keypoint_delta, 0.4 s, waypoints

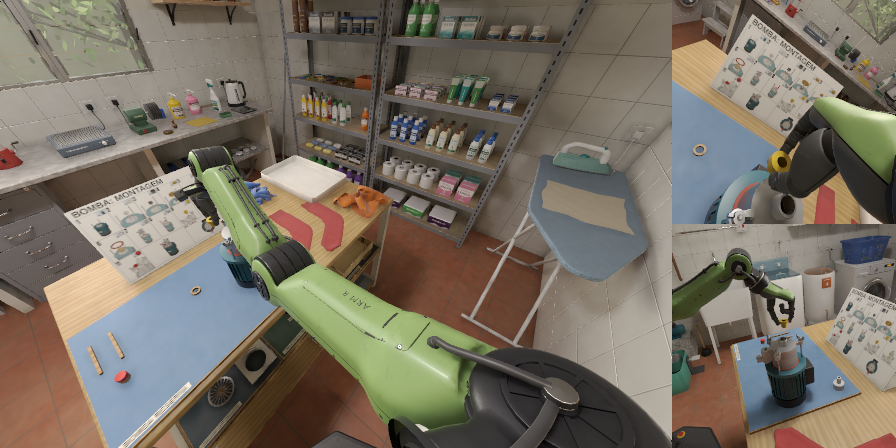R -353 423 496, 0 100 0, -79 0 61, 13, tips 16 28 124, 15 67 125, 7 44 65, -10 42 57. Base. Head -27 42. Camera 727, 0 67 74, 100 0 0

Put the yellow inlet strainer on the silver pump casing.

R499501500489499508509499492t500507499i501494499m500500500r500500500 B500500454 E499500
